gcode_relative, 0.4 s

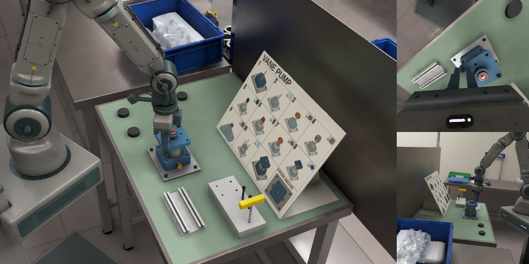R 321 -235 116, 0 0 -100, 84 55 0, 15. Base. Camera -439 -954 1047, 60 47 -65, 63 -78 1

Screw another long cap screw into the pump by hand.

G91 G1 X0.0 Y-0.3 Z-0.1 A0.0 B0.0 C-50.4 S7.5
